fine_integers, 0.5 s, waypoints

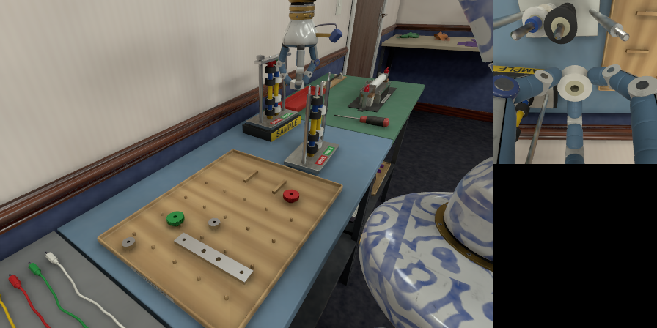R 510 -249 1014, 0 0 -100, 49 87 1, 31, tips 0 -24 146, 20 12 146, -20 11 146. Base. Camera 184 442 1220, 50 -69 -52, -82 -57 -4
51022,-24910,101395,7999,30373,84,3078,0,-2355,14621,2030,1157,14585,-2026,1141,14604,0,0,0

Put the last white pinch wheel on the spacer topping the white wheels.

46195,-30112,104663,6038,30839,78,1618,0,-1642,14356,1230,556,14185,-965,644,14166,-11,-9,0
